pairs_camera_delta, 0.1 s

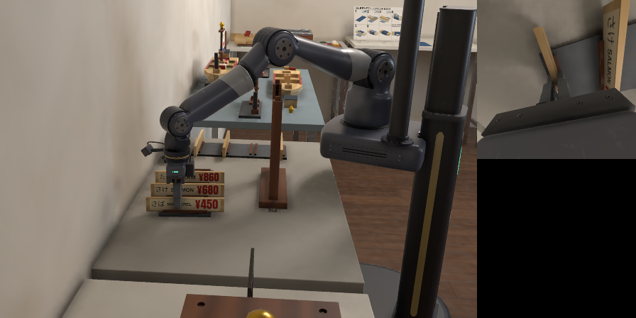R -164 115 1462, -2 94 33, -2 -33 94, 8. Base. Camera 635, 2 -94 -33

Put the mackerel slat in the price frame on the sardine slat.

position x=+3 y=-12 z=-3 grip=-8 | base forward=+0 left=+0 turn_left=+0.0
